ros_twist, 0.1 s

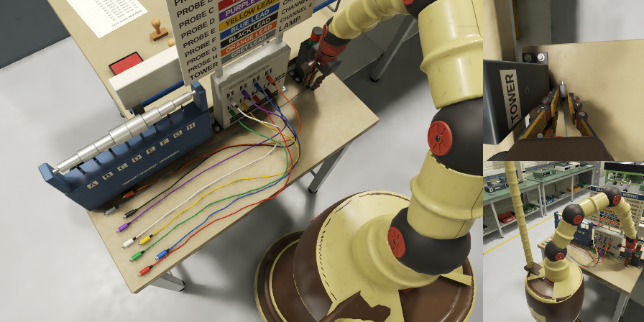R 573 -284 33, 13 -3 -99, -99 -2 -13, 19. Camera 146 345 986, 32 -25 -92, -58 -81 2

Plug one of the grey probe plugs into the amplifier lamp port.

twist: {linear: {x: 0.004, y: 0.002, z: -0.028}, angular: {x: 0.00, y: 0.00, z: 0.00}}
gripper: {position: 0.019}
